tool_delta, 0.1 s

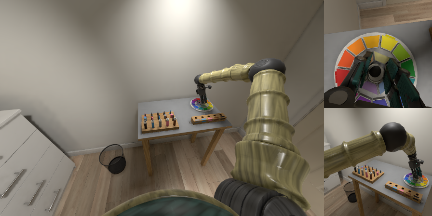R 409 598 873, 39 92 0, -24 11 -96, 36. Camera 666, 0 62 78, 100 0 0

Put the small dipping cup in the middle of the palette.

R495501506500500500490
